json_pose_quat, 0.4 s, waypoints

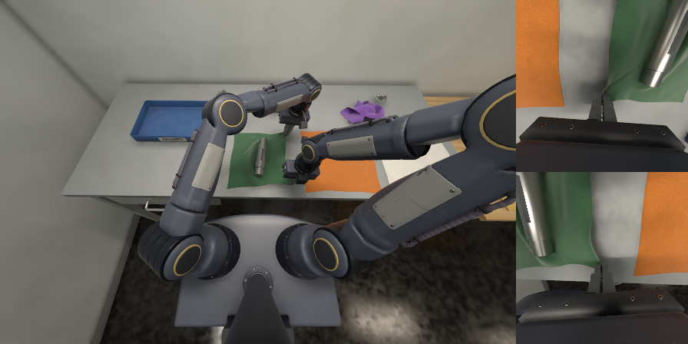R 299 -127 889, 0 16 -99, 0 -99 -16, 2. L 535 -127 889, 0 16 -99, 0 99 16, 2. Base. Head 0 63. Camera 36 -1 1488, 45 0 -89, 0 -100 0
{"right": {"position": [0.299, -0.127, 0.889], "rotation": [0.081, -0.997, 0.002, 0.002], "gripper": 0.002}, "left": {"position": [0.535, -0.127, 0.889], "rotation": [0.001, 0.000, -0.997, -0.083], "gripper": 0.002}, "base": [0.000, 0.000, 0.000], "head": [-0.002, 1.100]}

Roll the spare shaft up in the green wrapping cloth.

{"right": {"position": [0.298, -0.145, 0.886], "rotation": [0.063, -0.998, 0.002, 0.002], "gripper": 0.004}, "left": {"position": [0.536, -0.145, 0.887], "rotation": [-0.003, 0.000, -0.998, -0.065], "gripper": 0.004}}
